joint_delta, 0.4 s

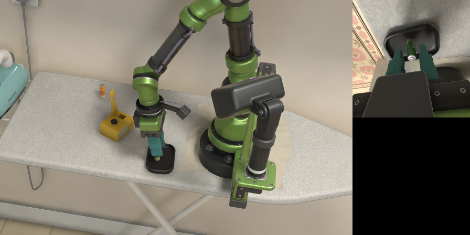R joints -14 6 0 144 -8 47 -2, 190 60 931, -19 0 -98, 1 -100 0, 28. Camera 60 1154 2009, 6 -75 -66, -99 -15 8

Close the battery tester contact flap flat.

R507441495472463603471500
